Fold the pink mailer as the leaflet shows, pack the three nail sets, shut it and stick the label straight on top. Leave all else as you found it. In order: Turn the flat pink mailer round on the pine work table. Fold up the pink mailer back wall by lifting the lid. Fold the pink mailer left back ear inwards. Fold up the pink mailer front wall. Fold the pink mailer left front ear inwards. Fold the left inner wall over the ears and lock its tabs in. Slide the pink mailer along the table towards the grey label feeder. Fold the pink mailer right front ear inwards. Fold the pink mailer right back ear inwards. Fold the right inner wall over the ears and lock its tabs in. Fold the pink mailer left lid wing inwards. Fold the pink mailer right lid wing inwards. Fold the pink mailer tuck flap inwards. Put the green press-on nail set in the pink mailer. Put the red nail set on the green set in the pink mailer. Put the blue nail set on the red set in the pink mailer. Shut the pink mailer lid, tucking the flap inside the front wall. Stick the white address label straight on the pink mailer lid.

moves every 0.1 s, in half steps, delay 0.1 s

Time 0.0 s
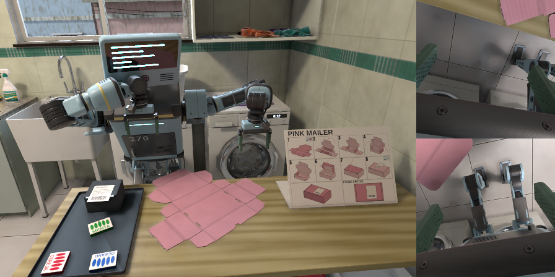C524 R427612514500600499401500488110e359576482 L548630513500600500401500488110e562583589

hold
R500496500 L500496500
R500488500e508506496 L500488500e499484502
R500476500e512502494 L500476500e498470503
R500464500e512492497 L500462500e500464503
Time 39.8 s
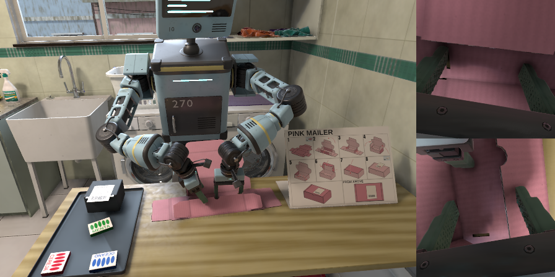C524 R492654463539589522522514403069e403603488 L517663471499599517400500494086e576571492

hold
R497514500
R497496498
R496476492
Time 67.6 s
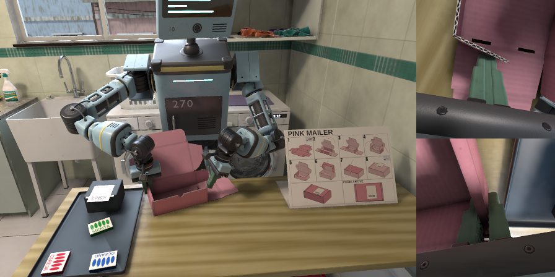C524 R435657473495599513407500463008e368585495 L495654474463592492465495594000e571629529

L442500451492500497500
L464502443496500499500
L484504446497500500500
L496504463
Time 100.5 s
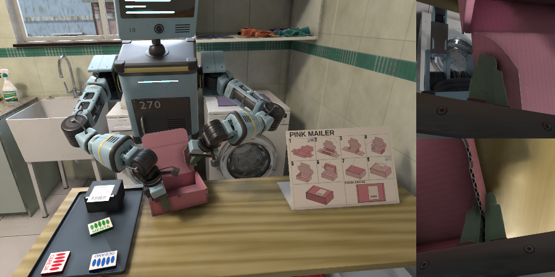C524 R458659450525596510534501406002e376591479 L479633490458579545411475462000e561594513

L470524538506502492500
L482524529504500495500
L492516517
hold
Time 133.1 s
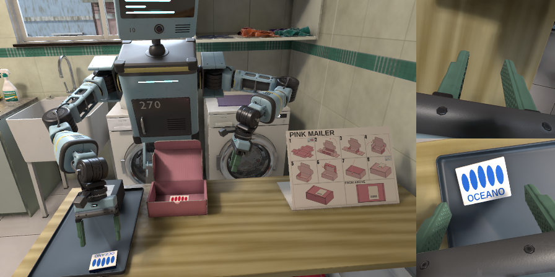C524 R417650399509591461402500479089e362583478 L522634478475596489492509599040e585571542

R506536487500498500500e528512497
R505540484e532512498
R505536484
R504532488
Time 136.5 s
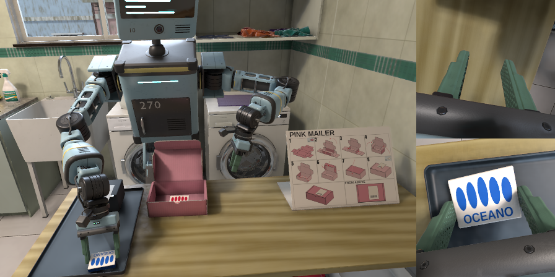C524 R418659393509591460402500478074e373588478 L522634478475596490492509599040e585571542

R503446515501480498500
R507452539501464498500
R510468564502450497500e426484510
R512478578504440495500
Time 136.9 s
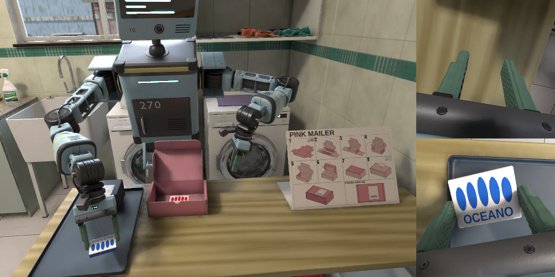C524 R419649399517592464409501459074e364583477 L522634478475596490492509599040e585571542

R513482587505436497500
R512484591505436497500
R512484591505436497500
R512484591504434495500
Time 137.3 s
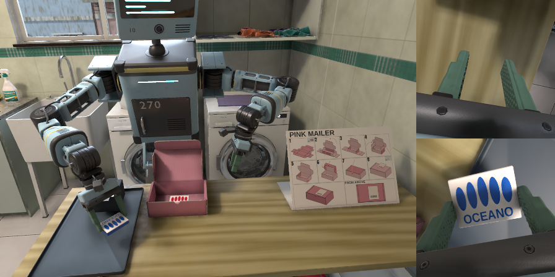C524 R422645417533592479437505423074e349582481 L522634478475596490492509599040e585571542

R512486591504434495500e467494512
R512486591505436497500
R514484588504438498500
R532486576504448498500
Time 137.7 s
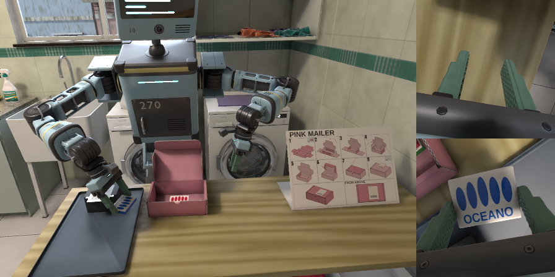C524 R424641436540591499479508403074e342581484 L522634478475596490492509599040e585571542

R554490561505462497500
R583494543506478499500
R603496528504490501500e576502468
R609496523504498501500e583498469
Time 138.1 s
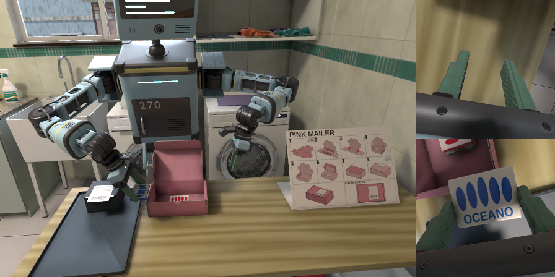C524 R438639448540591512504512401074e347583482 L522634478475596490492509599040e585571542

R605496525e580502477
R594496536501500498500e568504485
R581502546e556504491
R562512547498500499500
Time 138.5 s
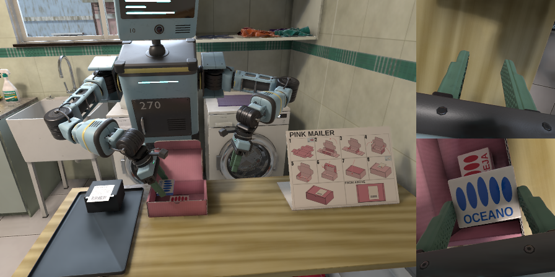C524 R459639455540591514504513401074e364583477 L522634478475596489492509599040e585571542

R543528539493500499500
R523548523487500500500
R509562507483500499500
R501560498486502499500
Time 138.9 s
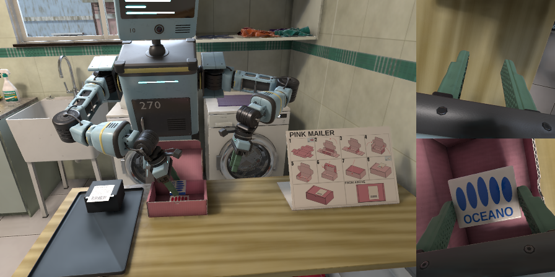C524 R467646461540591508504507400074e370586477 L522634478475596490492509599040e585571542

R500550497490500500500
R497534498494500501500
R498518499
R498506499
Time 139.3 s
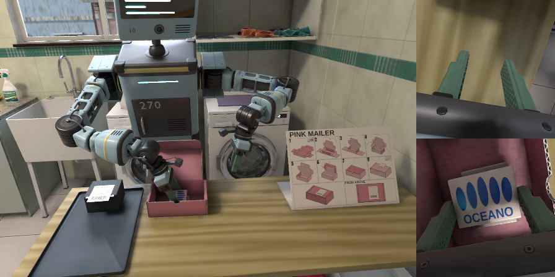C524 R467655461540591502504500400074e371591479 L522634478475596490492509599040e585571542

R500502500
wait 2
R500502500500500500510
R500502500500500500509
hold
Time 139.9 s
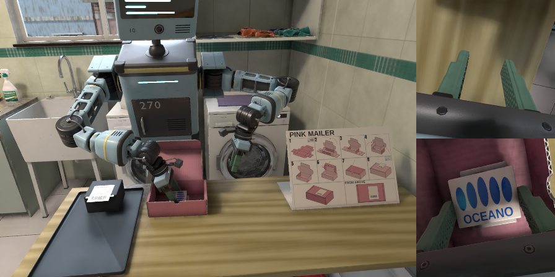C524 R467656461540591502504500400074e371591479 L522634478475596489492509599040e585571542

R500496500
R496472505507500501500
R493442505514500501463
R491416493518498509500e512448482
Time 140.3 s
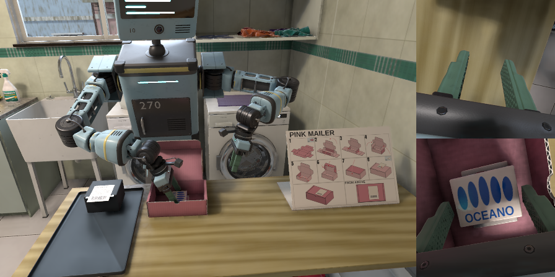C524 R467654461540592504504502400083e370591479 L522634478475596490492509599040e585571542

R490402477520496523500e537428476
R494394457517494536500e573416476
R496396451512492543500e595414483
R499392476509492537500e580416492
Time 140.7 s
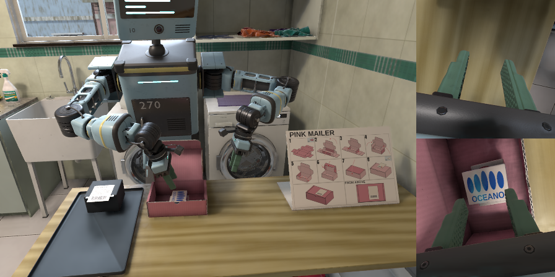C524 R464635457525595516504516401046e378577474 L522634478475596490492509599040e585571542

R499392514504494527500e548426497
R497394552502496514500e510438497
R498396580501498506500e486446499
R495420603e473460499
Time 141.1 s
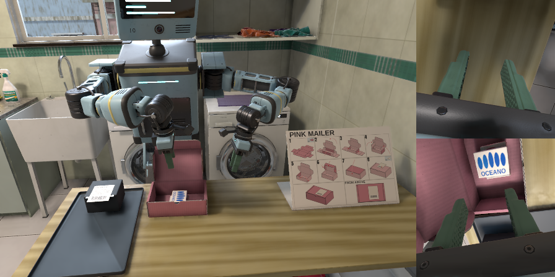C524 R464611458505598521505520402046e388561473 L522634478475596490492509599040e585571542

R492444616e473472499
R491478621e480490499
R496502617e493500499
R508524603
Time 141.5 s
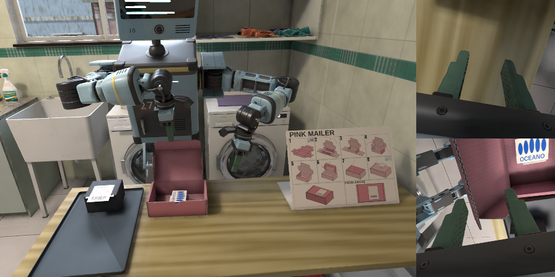C524 R463599481504598520505520402046e383554473 L522634478475596490492509599040e585571542

R519536582 L499502502500500500460
R525538553503500500500 L484510508495500503500
R523534523 L464522520489498507500
R515520481504500501500 L447532532484498510500
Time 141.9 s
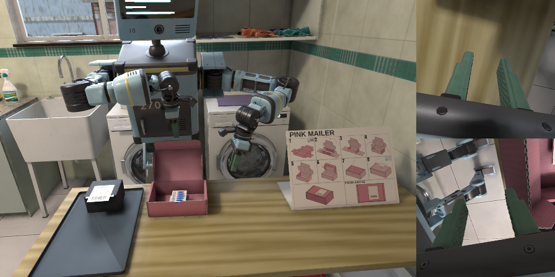C524 R466605499504598520505520402046e387557473 L521635478474596488491510599022e585572542

R508506445504500501500 L435536537482498513500
R503496418506500499500 L428540540480498515500
R502494407507500498500e497500500 L423538536480498515500
R502502404508500499500e507502501 L420530523483498512500
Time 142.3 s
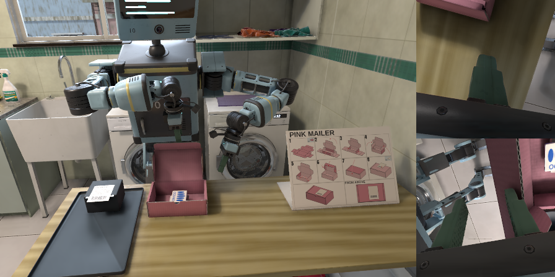C524 R468607489504597524505524403046e388560473 L508643485467591475489522597000e585575545

R505512404508500499500e519508502 L416522510488498508500
R504530408510500500500e528518504 L413516494
R504540411507500501500 L410508482
R502556420504500501500 L409506476
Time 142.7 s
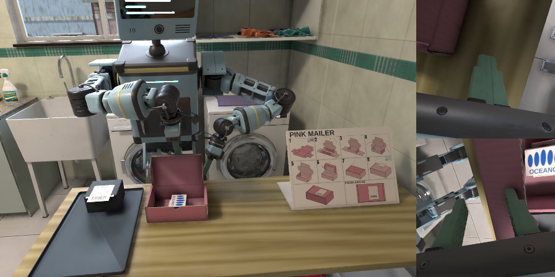C524 R469609469504595531505531405046e392562473 L490649488461586467486530594000e580586537

R502564433503500500500 L412506479
R503562448 L427506483
R502552466 L446504488499500502500
R502532484 L469500494
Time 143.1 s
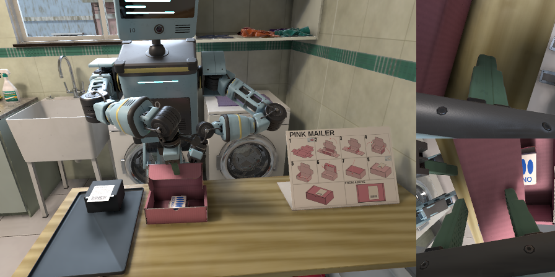C524 R469621455504594535505534406046e400568475 L471650484462586468486529595000e566598522

hold
R503502500500500500500
hold
hold
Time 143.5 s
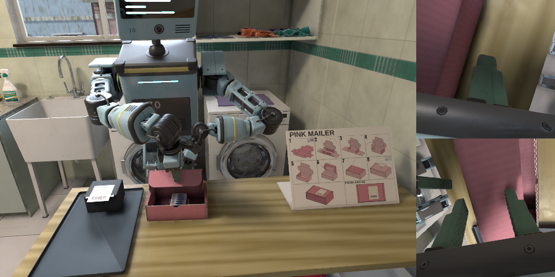C524 R469625452504594534505534406046e403569476 L467650483461586467486530594000e563600520

hold
L502500488
R500502500 L502500478500502500500
R500508490 L503500474
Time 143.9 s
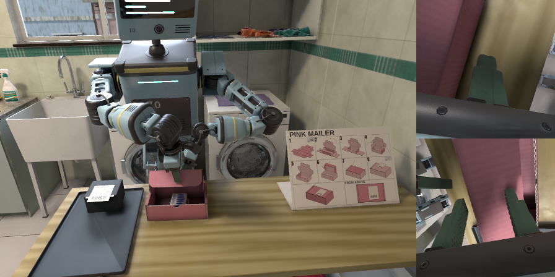C524 R469625452503594534505534406046e403570476 L468650482461586467486530594000e563600520

R501518480 L501502476e497488488
R500528474500502500500 L501502476
R501534473 L501500476
R500536484 L501500486
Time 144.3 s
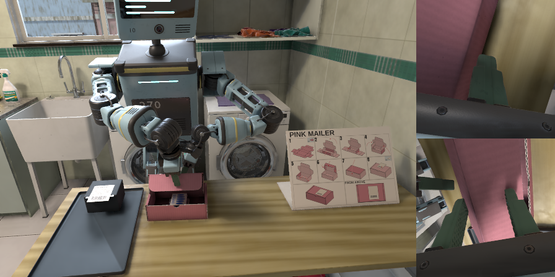C524 R470628449504594534505534406046e406571478 L468650477461586467487530594000e563598517

R500536500
R500536513
R499534520
R499534517 L500500497498500499500
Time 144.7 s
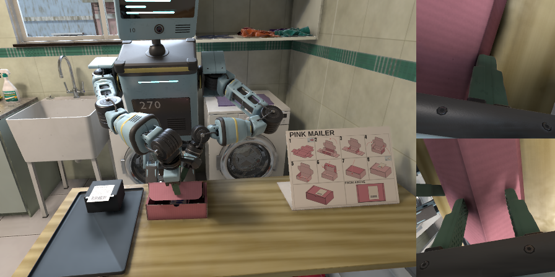C524 R470635448504594534504534406046e409574479 L468650475461586468487529595000e562598517

R501532508
R502528501500502500500
R503524500
R503516502
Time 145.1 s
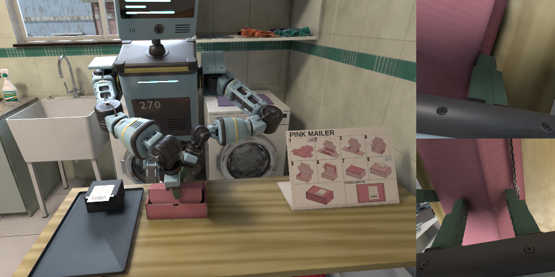C524 R469640449504594534504534406046e408578480 L468650476461586468487529595000e562598517

R502508507497500500500
R504504508e489496494
hold
hold
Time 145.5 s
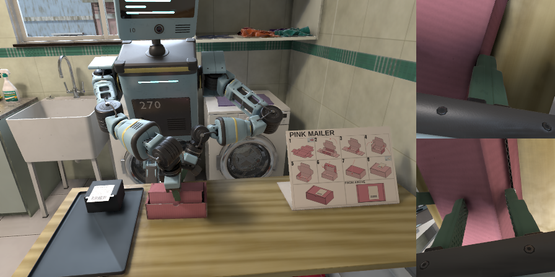C524 R469642449504594533503532405046e408578479 L468650476461586468487529595000e562598517

hold
R503506500493500499500
R503508492486500499517
R504510485480500499500
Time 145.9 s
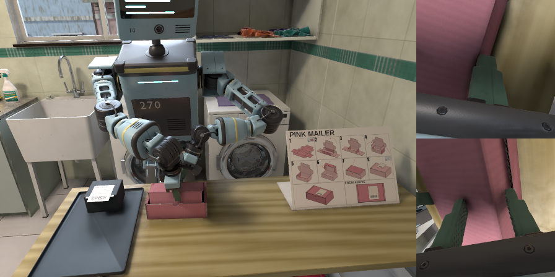C524 R469642449504595531504531405046e407577479 L468650476461586468487529595000e562598517

R502510481478502498527
R501514483481502498500
R500522487486500499500
R501526493 L500500500
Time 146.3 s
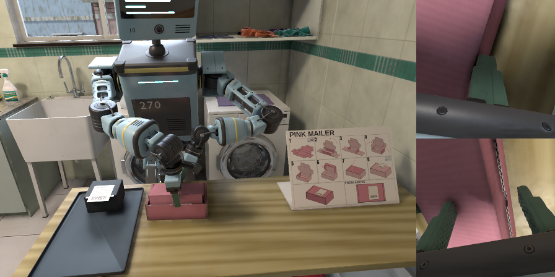C524 R470644445505598517503517402074e403577478 L468650475461586467487530594000e562598517

R501526498
R500520500
R499514502
hold
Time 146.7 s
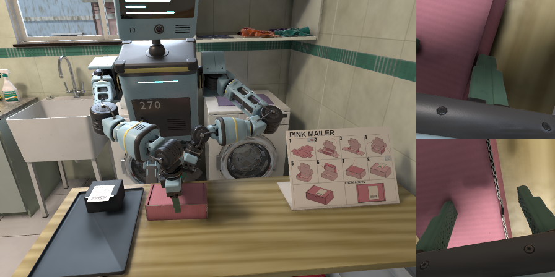C524 R470649444505599514504514401074e404579478 L468650475461586467487530594000e562598516

hold
hold
R507484501 L510494510
R510460500500502500500 L521488519
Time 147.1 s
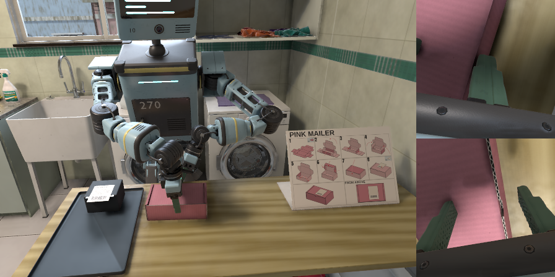C524 R470649445505599515504514401074e404580478 L468650475461586467487530594000e562598517

R503440500501508496500e480466487 L531480525
R484442498503518492460e449468480 L536478526503500500500
R451452497507530485500e403482477 L542476515508502499500
R423466495511542480500e364500481 L544478502512504497500
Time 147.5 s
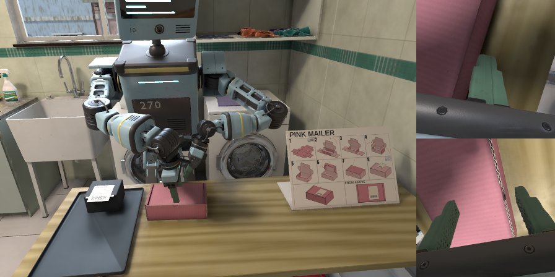C524 R469638444510598515495516401061e399574476 L475646480461587468487529595000e568594521

R403474494513550474500e341508494 L547476486517504495500
R394482495514554473500 L549478480519506495500
R391478493514556473500 L550474476518506496500
R391482493516556474500 L549476477519506495500
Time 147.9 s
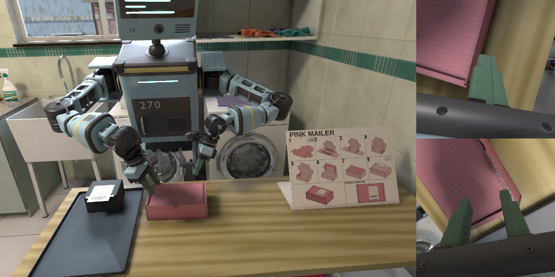C524 R448632443534593515463527411034e367575475 L485640477462591480491518598000e573585524

R389482491516554474500 L550476476519506495500
R389484491518550474500e376508563 L548476475519506495500
R385490493524546473500 L546478470518504496500
R383494496529540470500 L542482467515504497540
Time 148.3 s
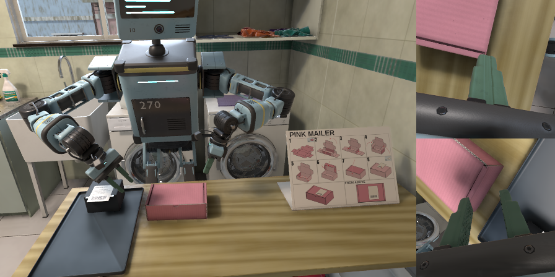C524 R424629442556582508440547435034e337578486 L496635472464593495496504600000e575579523

R378500500535534466500 L534492461510502497540
R375504500539532464500 L526498454507502498538
R376506501540530463500e450514560 L519502457
R383508499539528464500 L512504466
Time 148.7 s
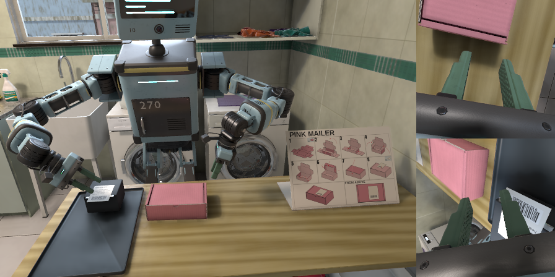C524 R398629442577563510443575468034e320583502 L503633463465594502497496600042e573578520

R407520498532524469500 L505504481
R437534499524518476500
R473546502516510487500
R500546500507504495500
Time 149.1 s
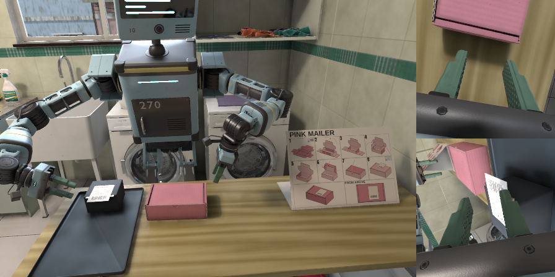C524 R380634442590543508457590494034e315587510 L504633460466594502497496600044e572578517

R508530499501502498500
hold
hold
hold
R509504505500500500497
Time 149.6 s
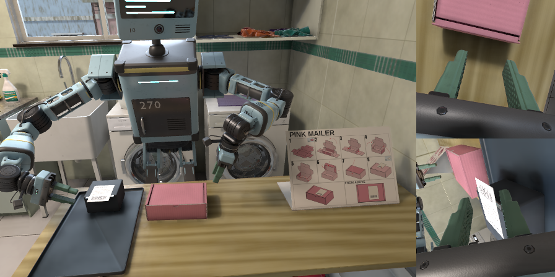C524 R381640442590542508458591496034e317591510 L504633460466594502497497600044e572578517

R519510508
R528514512
R533516513502500501497
R534516512
